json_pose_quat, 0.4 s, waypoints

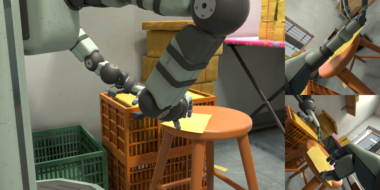R 253 -344 492, 62 -1 -79, 79 -1 62, 27, tips 12 6 105, 18 46 105, 4 46 105, -11 47 102. L 391 -232 459, 8 -37 -93, -18 91 -38, 81, tips 103 -4 29, 19 -101 99, 3 -105 102, -11 -101 98. Camera -587 -531 748, 92 33 -22, 33 -94 -2
{"right": {"position": [0.253, -0.344, 0.492], "rotation": [0.233, 0.671, 0.666, 0.228], "gripper": 0.027, "thumb": [0.012, 0.006, 0.105], "index": [0.018, 0.046, 0.105], "middle": [0.004, 0.046, 0.105], "ring": [-0.011, 0.047, 0.102]}, "left": {"position": [0.391, -0.232, 0.459], "rotation": [0.022, -0.096, 0.977, -0.191], "gripper": 0.081, "thumb": [0.103, -0.004, 0.029], "index": [0.019, -0.101, 0.099], "middle": [0.003, -0.105, 0.102], "ring": [-0.011, -0.101, 0.098]}}

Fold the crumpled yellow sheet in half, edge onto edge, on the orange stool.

{"right": {"position": [0.260, -0.343, 0.470], "thumb": [0.013, 0.006, 0.105], "index": [0.018, 0.045, 0.106]}, "left": {"position": [0.397, -0.243, 0.441], "thumb": [0.104, -0.004, 0.029], "index": [0.019, -0.100, 0.099], "middle": [0.003, -0.105, 0.101], "ring": [-0.012, -0.100, 0.098]}}
